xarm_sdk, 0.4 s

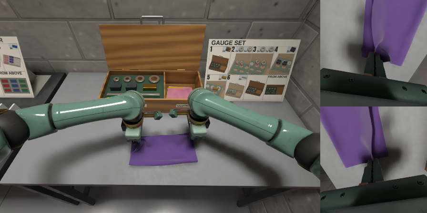R 433 -131 49, -1 -1 -100, 100 4 -1, 2. L 424 89 48, 0 0 -100, -100 3 0, 2. Base. Head 0 50. Camera 126 0 603, 64 0 -77, 0 -100 0
right.set_servo_cartesian([432.8, -130.7, 49.0, -179.5, 0.6, 92.4])
right.set_gripper_position(14)
left.set_servo_cartesian([423.9, 88.9, 47.9, 180.0, 0.0, -91.6])
left.set_gripper_position(14)
base.move(0.0, 0.0, 0.0)
head.move(-0.1, 50.0)

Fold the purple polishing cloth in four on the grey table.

right.set_servo_cartesian([442.4, -130.2, 27.1, -179.8, 0.5, 92.4])
right.set_gripper_position(0)
left.set_servo_cartesian([433.6, 89.5, 25.9, 180.2, -0.1, -91.5])
left.set_gripper_position(0)
base.move(-0.1, 0.1, 0.0)
